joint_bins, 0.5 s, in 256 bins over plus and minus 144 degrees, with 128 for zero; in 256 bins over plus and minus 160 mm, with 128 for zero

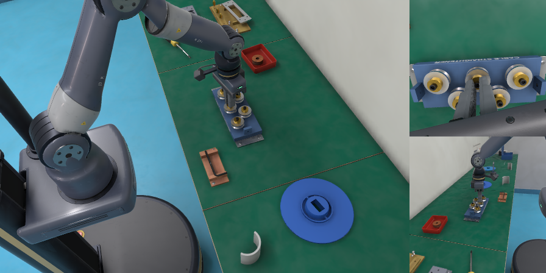R joints -15 44 86 1 50 2, 513 123 64, -1 1 -100, -22 98 1, 9. Torso joints 472. Base. Camera 290 -576 844, 11 60 -79, 95 -30 -10

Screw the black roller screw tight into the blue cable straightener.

128 128 128 128 128 184 16 128 128 128 128
